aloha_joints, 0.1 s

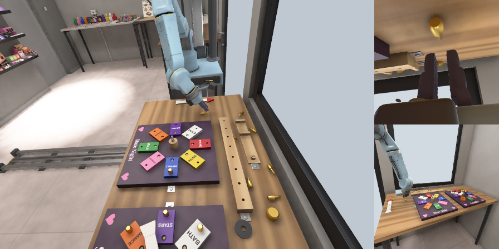R joints 11 45 10 119 48 36 23, 497 83 22, 0 55 -84, -100 -1 -1, 12. Torso joints 511. Base. Camera 1169 35 471, -78 -6 -62, 1 99 -10
[0.195, 0.790, 0.183, 2.084, 0.835, 0.631, 0.401, 0.17, 0.511, 0.000, 0.000, 0.000]

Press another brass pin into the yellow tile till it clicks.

[0.349, 0.856, 0.264, 2.047, 0.801, 0.791, 0.266, 0.17, 0.511, 0.000, 0.000, 0.000]
